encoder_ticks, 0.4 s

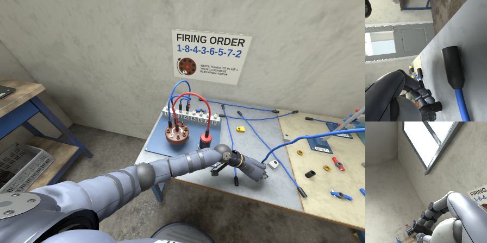R joints 8 45 29 117 145 -73 19, 338 -265 479, -40 92 -5, 79 37 50, 11, tips 15 33 124, 23 58 126, 6 59 125, -10 43 56, -22 42 51. L joints 35 -1 -64 73 72 -38 -111, 467 -245 27, 57 -56 -60, 67 74 -5, 10, tips 15 -34 124, 24 -58 126, 6 -59 125, -10 -42 56, -22 -42 51. Torso joints 708. Base. Camera 127 19 638, 65 16 -74, 24 -97 0
2143,2556,2383,3374,3701,1221,2265,11,15,33,124,23,58,126,6,59,125,-10,43,56,-22,42,51,2445,2031,1325,2873,2863,1618,781,10,15,-34,124,24,-58,126,6,-59,125,-10,-42,56,-22,-42,51,708,0,0,2048

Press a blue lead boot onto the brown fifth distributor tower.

2154,2557,2368,3374,3696,1212,2253,0,18,56,115,21,45,121,6,50,121,-11,42,56,-22,42,51,2447,2038,1325,2892,2849,1614,804,0,17,-50,118,23,-49,122,5,-51,121,-10,-42,56,-21,-41,51,708,0,0,2048
